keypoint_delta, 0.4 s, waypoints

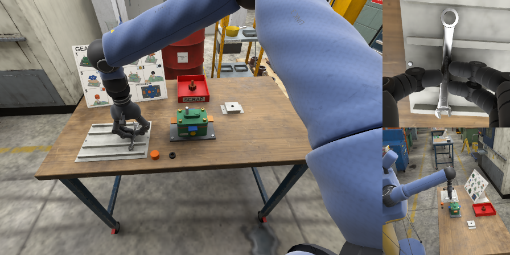R -250 564 523, 0 100 2, -100 0 -7, 6, tips 0 -16 159, 15 13 160, -15 13 160. Base. Head -12 45. Camera 585, 0 71 71, 100 0 0

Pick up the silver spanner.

R501502500504501501494500500t500497500i500503500m500504500
